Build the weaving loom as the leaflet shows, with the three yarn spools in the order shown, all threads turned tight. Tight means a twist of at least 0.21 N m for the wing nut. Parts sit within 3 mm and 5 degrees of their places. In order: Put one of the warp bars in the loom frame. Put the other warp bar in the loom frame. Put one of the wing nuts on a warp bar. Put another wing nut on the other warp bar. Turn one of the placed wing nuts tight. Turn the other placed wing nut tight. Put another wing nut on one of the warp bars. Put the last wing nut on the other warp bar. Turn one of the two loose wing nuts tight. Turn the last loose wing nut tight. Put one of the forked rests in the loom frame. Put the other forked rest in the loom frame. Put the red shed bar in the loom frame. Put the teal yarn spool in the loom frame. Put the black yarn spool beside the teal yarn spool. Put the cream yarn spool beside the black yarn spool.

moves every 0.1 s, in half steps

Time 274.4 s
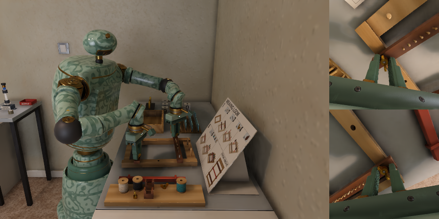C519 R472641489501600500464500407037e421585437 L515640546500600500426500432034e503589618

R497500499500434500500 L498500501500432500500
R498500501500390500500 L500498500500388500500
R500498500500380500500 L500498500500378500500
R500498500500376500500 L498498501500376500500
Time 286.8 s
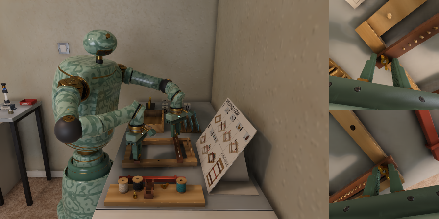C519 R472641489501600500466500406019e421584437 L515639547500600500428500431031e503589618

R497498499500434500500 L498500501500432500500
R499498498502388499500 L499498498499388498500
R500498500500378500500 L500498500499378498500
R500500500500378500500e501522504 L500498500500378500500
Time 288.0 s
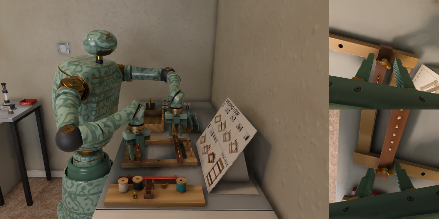C519 R472640489501600499580500560041e420594439 L515639546500600500598500519041e505572618

R500498500502388499500 L500498500499388498500
R500498500502428499500 L500498500500428500500
L500496500500474500500
R498500501
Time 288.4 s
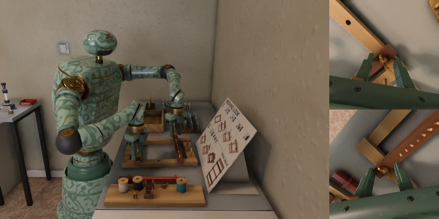C519 R472640489501600500547499588041e419597440 L515639546500600500581500559041e505567617

L498500501
hold
hold
R500498500500544500460 L498498501500548500460
R500498500498588501500 L498498501500596500500
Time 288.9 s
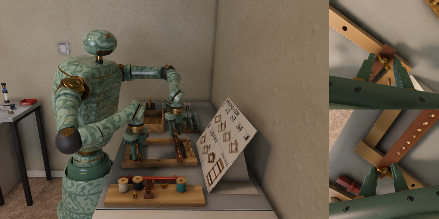C519 R472640489501600500565499576016e419596440 L514639546500600499593501538024e505568617

R498500501498606501500 L498500501500614500500
R497500499500608500500 L500500500500614500500
R497500499500608500500 L499500498500614500500
R497500499501610502500 L497500499500616500500
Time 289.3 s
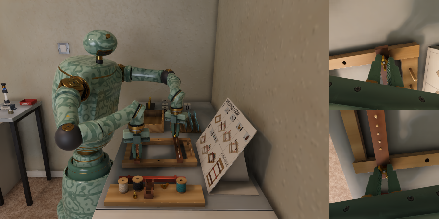C519 R472640489501600500600499506013e420592438 L515639547500600499590500456013e505575618

R497500499501610502500e501490497 L497500499500616500500
R498500501501608502500 L497500499500616500500
R498500501501610502500 L497500499500618500500
R498500501501608502500 L497500499500616500500
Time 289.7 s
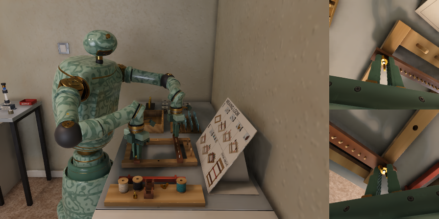C519 R472640489501600500574499433013e420589438 L515639546500600499526499403013e504581619

R497500499501610502500 L496500501500618500500
R497500499501606502500 L496500501500614500500
R497500499501586502500 L498500501501592502500
R497500499501566502500 L498500501503568501500
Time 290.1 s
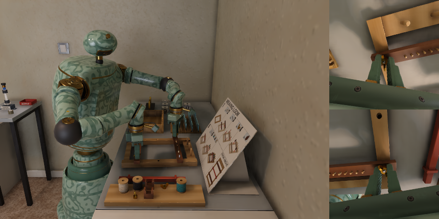C519 R472640489501600500515500401013e420586437 L515639546500600499455499411013e504587619

R497500499501548502500 L499500503502548499500
R497500499500534500500 L499500503500532500500
R498500501500520500500 L499500503502520499500
R498500501500510500500 L499500503502512499500
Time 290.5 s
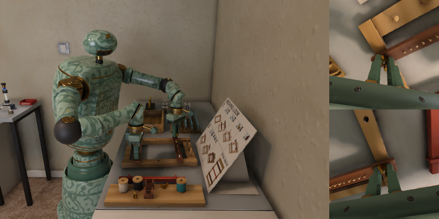C519 R472640489501600501495501400013e420585437 L515639546500600499438499421013e503588619

R499500498500508500500 L499500503502508499500
L499500503502506499500
R497500499500506500500 L499500503502506499500
R497500499500506500500 L499500503502506499500
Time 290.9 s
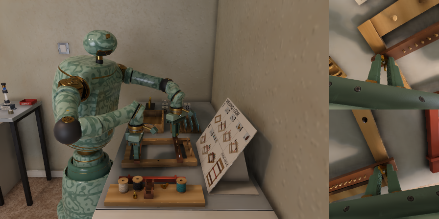C519 R472640489501600501492501400013e420585437 L515639546500600498436499423013e503589619

L499500503502506499500
hold
hold
R498498501500500500500
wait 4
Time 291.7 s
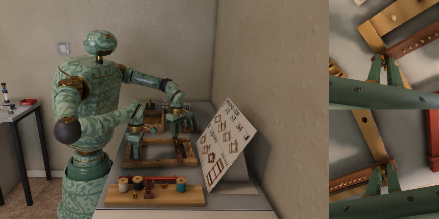C519 R471640489501600501492501400013e420585437 L515639546500600498435499424013e503589619

hold
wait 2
R500498500500500500517 L499500503502502499517
hold
hold
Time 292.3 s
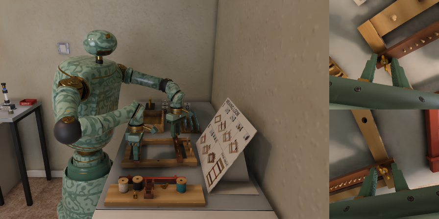C519 R472640489501600501492501400030e421585437 L515639547500600499435499424030e503589619

R498500501
hold
R501480497500502500500 L499478503500494500500
R505450492 L499446510500486500500
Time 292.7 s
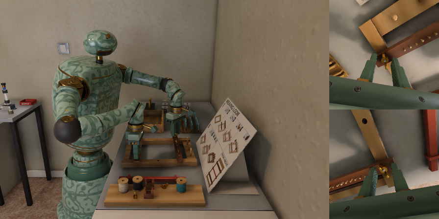C519 R472638489501600501491501400030e421584437 L515636547500600499437499423030e503588619

R521436470500492500500 L500434529500468500500
R545444437500480500494 L501446549500446500506
R563464413500474500500 L503466560500432500500
R569482405498470501500 L504478564501426502500
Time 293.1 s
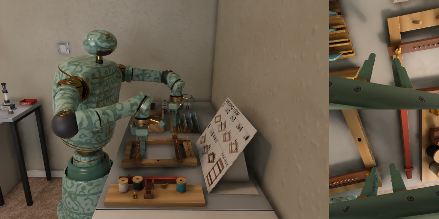C519 R482627475501600501506501400024e420579436 L515626557501600499472499404036e505577628

R570494399498468501500 L502486565501424502500
R571500401499468498500 L501492564500426500500
R568506403499470498500 L501496564500428500500
R567516406499470498500 L501496564501426502500
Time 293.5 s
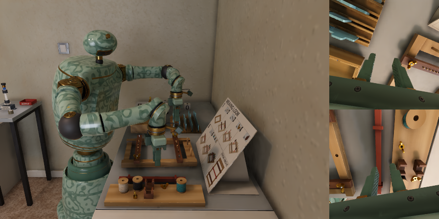C519 R496628454500600502528502404024e425581438 L516625571501600499526499404036e504571642

R554528426496476498500 L501494564501426502500
R531540456496486498500 L501496564501428502500
R511534481 L499494565500426500500
R503516493 L501494564500428500500
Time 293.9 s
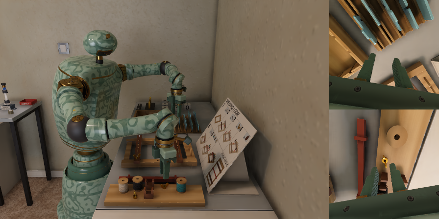C519 R502635445500600501537501407024e430585441 L517624584501600499573499431036e500567654

L501494564501426502500
L501496564501428502500
L503496563500428500500
L500494562500428500500
